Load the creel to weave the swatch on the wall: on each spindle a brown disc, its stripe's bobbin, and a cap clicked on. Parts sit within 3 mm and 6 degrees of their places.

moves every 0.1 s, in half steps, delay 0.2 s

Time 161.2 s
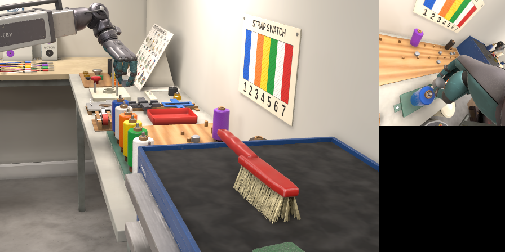C517 R449599689501600499582498443021t516528622i524565623m506563623r492529564l483531556e407552685

R500512500
hold
R503504497
hold
R501502499
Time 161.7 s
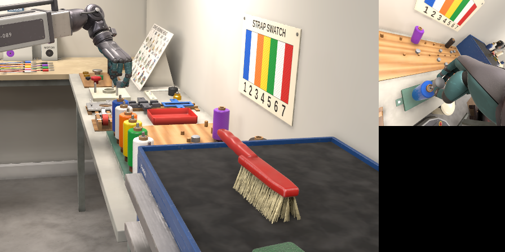C517 R446601689501600498582498443021t516528622i524565623m506563623r492529564l483531556e403553685

hold
hold
R500512500
R497524500
R499528499
R501524499
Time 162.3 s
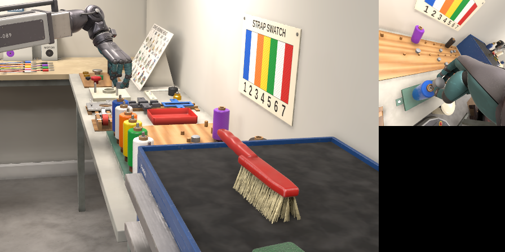C517 R446602689501600498582499443021t516528622i524565623m506563623r492529564l483531556e403555686

R503518497
R503514497
R501514499
R501514499
hold
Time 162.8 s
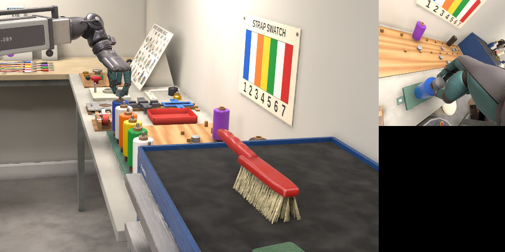C517 R446608689501600498582498443021t516528622i524565623m506563623r492529564l483531556e403560685

R503502500
R503502500
hold
Rt500514496i499492498m500493497
R501504499t500505499i500497499m500498499
Rt500499500i500501500m500501500r501500500
Rr500500499
Rt500499500i500501500m500501500r499500500
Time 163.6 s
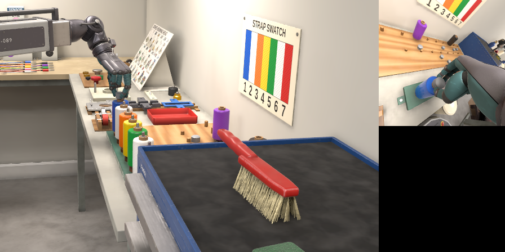C517 R446610689501600498582498443022t515527622i524565623m506563623r492529564l483531556e403561686

Rt500499500i500501500m500501500r499500500
Rt500497500i500503500m500503500
Rt500493500i500507500m500509500r500500503l500499504
R503496497t500491500i500509500m500512500l500500504
R503480497t500492500i500509500m500511500r499501509l500500506
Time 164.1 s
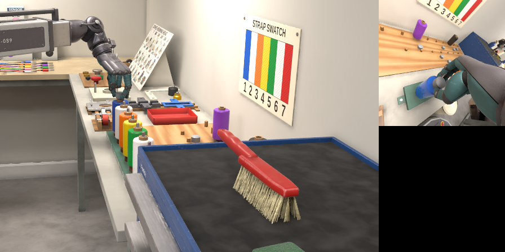C517 R446611689501600498582499443028t515525622i524569623m506567623r492529564l483531557e402561686

R500464500t500496500l500501509
R490466507501500501500r499501505
R479478515r500501503l499501505
R472494520501500501500r500501503
R470506518l500501502
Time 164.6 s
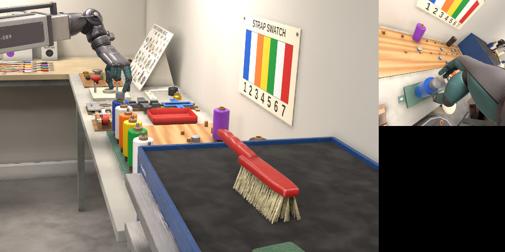C517 R444604691500600499582499443047t515516622i524578623m506579623r491530575l482531566e402556686

R483514511r500501502l500501502
R496520504l500501503
R501524499l500500502
R501528499501500501500m501500500
R500530500m501500501
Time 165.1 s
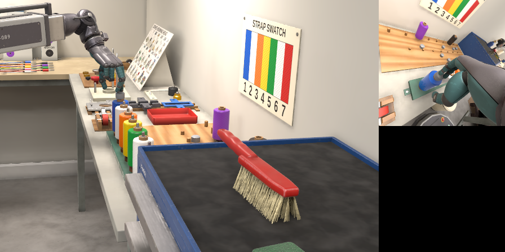C517 R439606694501600499582499443047t515516622i524579623m506579622r492531578l482533570e397557689

hold
hold
R503508500i499500500
R503490500m500500502
R510468499
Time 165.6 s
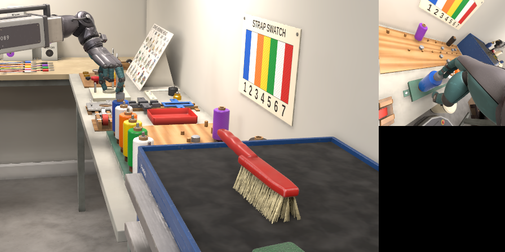C517 R438606694503600498582496443047t515516622i524579623m506579622r492531578l482532570e396559689

R518454496504502504500
R541468493503504503500
R567492494500506500500m500500499
R585514492500508500500
R592532491500510500500
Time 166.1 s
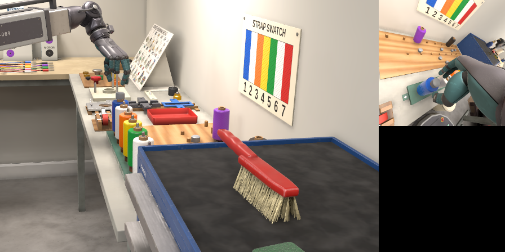C517 R445599694500600500581500441047t515516622i523579623m506579624r492531578l482532570e401552689

R593542490500510500500
R592546491501510499500
R591550490501510499500
R589550491499510499500
R588552490499510499500
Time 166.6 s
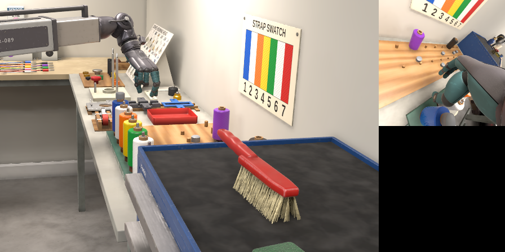C517 R470609692499600500575501434047t515516622i523579623m506579623r492531578l482532570e425558691

R588554490501510499500
R586554491501510499500
R585554492501510499500
R582554492499508499500
R574552492499508499500
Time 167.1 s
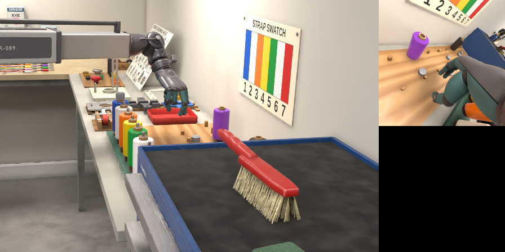C517 R494624689499600500568501427047t515516622i523579623m506579623r492531578l482532570e449571693

R554546495
R534538495501502499500
R516524496
R506514497
R501508499
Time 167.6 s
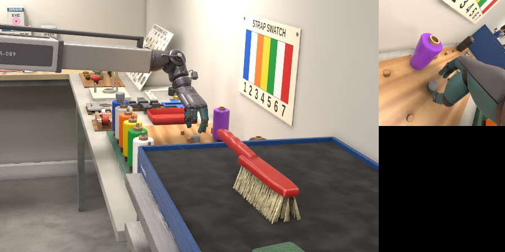C517 R509636688500600500564500423047t515516622i523579623m506579623r492531578l482532570e466582694

R500504500
hold
hold
R499512499t500501500i500499500m500499500
R499524499t500504500i500495500m500496500
R500528500
